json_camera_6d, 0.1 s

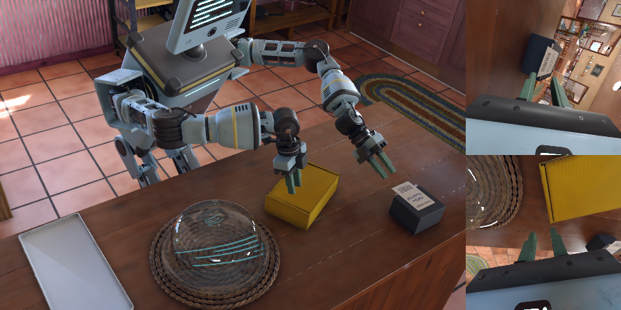R 178 90 1379, 18 84 51, 54 -52 66, 28. L 504 56 1555, 55 80 -22, 38 -48 -79, 30. Base. Camera 1104, 5 -78 -63
{"right": {"position": [0.178, 0.090, 1.379], "rotation": [-0.820, -0.158, 0.550, 0.543, -0.519, 0.660], "gripper": 0.028}, "left": {"position": [0.504, 0.056, 1.555], "rotation": [0.741, -0.358, 0.568, 0.378, -0.476, -0.794], "gripper": 0.030}, "base": [0.000, 0.000, 0.000]}

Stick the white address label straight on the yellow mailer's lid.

{"right": {"position": [0.178, 0.091, 1.380], "rotation": [-0.820, -0.159, 0.550, 0.543, -0.519, 0.660], "gripper": 0.028}, "left": {"position": [0.516, 0.056, 1.559], "rotation": [0.768, -0.385, 0.512, 0.298, -0.492, -0.818], "gripper": 0.030}, "base": [0.000, 0.000, 0.000]}
